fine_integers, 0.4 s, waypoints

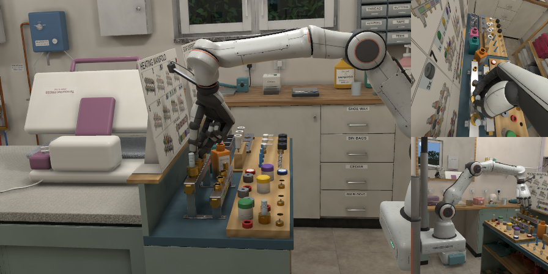R 732 -25 1040, 35 20 -92, -38 -86 -33, 9, tips 19 52 176, 33 80 177, 9 85 178, -14 57 85, -30 57 77. Base. Camera 450 1349 1435, 17 -95 -25, -98 -17 -5
73162,-2459,104025,-27524,6469,-4324,924,1918,5193,17582,3310,7972,17671,940,8521,17847,-1367,5736,8543,-3002,5718,7730,0,0,0

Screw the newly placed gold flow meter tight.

73330,-2270,103922,-24558,15677,-5475,0,2404,7093,16984,3216,7541,17529,847,7312,17360,-1470,5929,8056,-3022,5860,7321,-8,-4,-2
